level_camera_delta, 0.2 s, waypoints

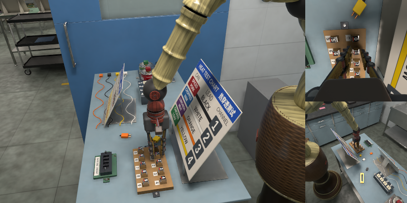R -5 664 700, 0 100 -1, 99 0 14, 28. Base. Camera 1566, -2 52 85, 100 4 0

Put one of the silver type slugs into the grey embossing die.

R500500500500500500481
